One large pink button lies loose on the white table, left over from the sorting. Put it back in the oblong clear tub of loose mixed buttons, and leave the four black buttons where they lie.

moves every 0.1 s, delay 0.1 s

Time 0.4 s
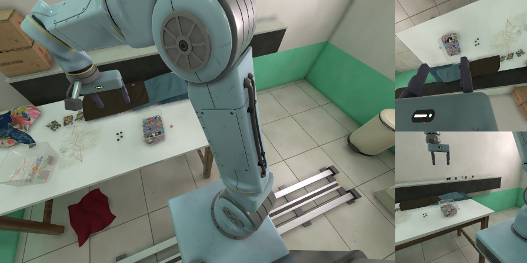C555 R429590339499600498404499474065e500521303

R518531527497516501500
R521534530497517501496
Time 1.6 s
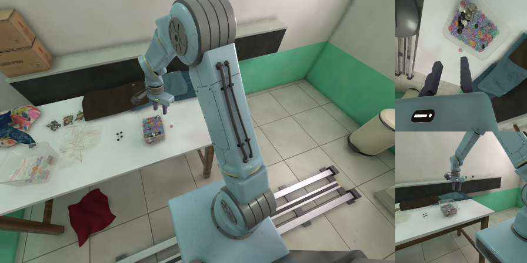C555 R455636377488598488414496551037e500534330

R516538525497517501500
R514538522497517502500
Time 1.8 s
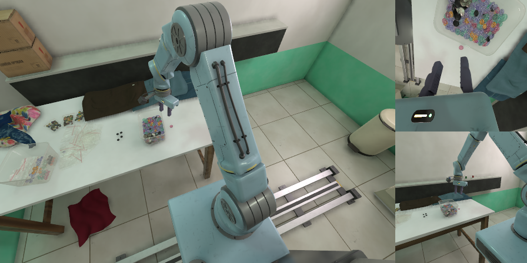C555 R459644382485598487422497562037e499538336

R510534518497516502500
R507530513497516501500
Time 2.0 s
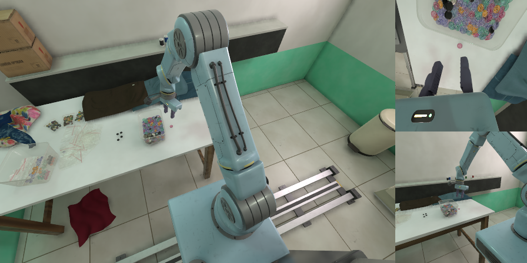C555 R462652387482598487430497572037e499543343

R503523507497515501500
R501516503497514501500
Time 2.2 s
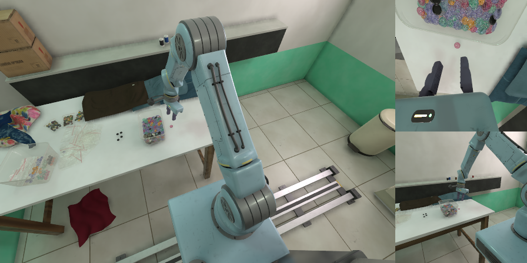C555 R463658389480597486439499579037e499548347

R501509501498510501500
R500503500
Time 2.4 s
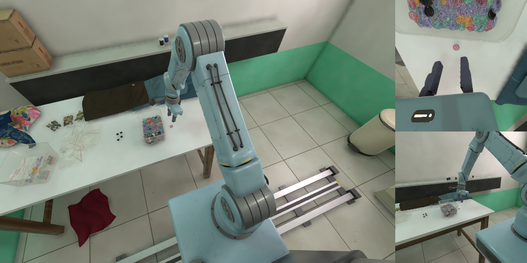C555 R463661390478597486447500585037e499550349

R500500500500501500500
hold
